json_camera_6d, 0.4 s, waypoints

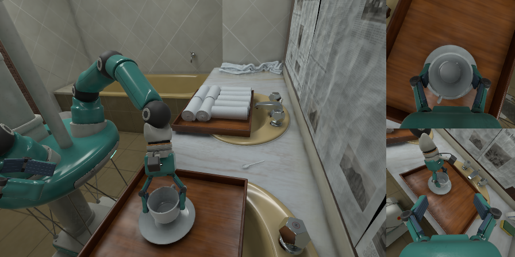R -242 85 331, 84 27 47, 46 9 -88, 96. L -71 196 489, 9 99 -5, -100 9 2, 78. Camera 491, -9 -85 -52
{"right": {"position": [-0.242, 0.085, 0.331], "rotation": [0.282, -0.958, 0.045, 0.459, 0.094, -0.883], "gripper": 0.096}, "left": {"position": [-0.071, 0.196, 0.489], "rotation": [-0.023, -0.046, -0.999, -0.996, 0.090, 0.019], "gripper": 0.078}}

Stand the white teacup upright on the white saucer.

{"right": {"position": [-0.243, 0.085, 0.331], "rotation": [0.282, -0.958, 0.045, 0.459, 0.093, -0.884], "gripper": 0.096}, "left": {"position": [-0.069, 0.213, 0.499], "rotation": [-0.022, -0.046, -0.999, -0.996, 0.091, 0.018], "gripper": 0.096}}
